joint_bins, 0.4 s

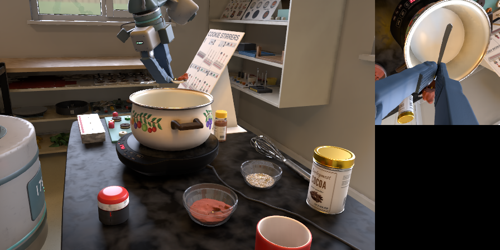R joints -4 7 131 23 24 26, 480 71 246, 32 18 -93, 61 71 35, 3. Torso joints 146. Base. Camera 284 -710 397, 29 90 -32, 95 -30 2

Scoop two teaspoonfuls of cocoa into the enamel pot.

101 131 127 105 118 184 0 128 128 128 128
